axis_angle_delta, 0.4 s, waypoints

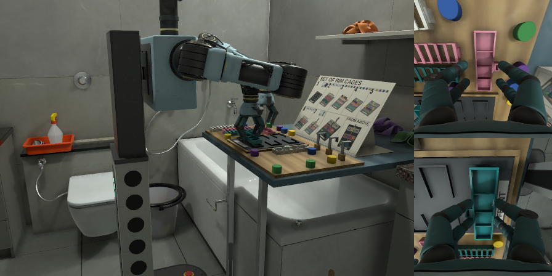R 369 5 56, 0 0 -100, -100 0 0, 32, tips 19 -23 130, 19 26 131, -19 25 131, -19 -23 130. L 536 192 62, 0 0 -100, 100 0 0, 49, tips 19 33 131, 19 -33 131, -19 -33 131, -19 33 131. Base. Camera -218 -1133 380, 33 91 -26, 94 -34 0

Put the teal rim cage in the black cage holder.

right position: 0.1 0.0 -0.7; gripper: 1.8; thumb: 0.0 2.2 -0.9; index: 0.0 -3.2 -1.4; middle: 0.0 -3.2 -1.4; ring: 0.0 3.0 -1.3
left position: 0.0 0.0 0.0; gripper: 5.0; thumb: 0.0 -0.1 -0.1; index: 0.0 0.0 0.0; middle: 0.0 0.0 0.0; ring: 0.0 0.0 0.0
base: 0.0 0.0 0.0
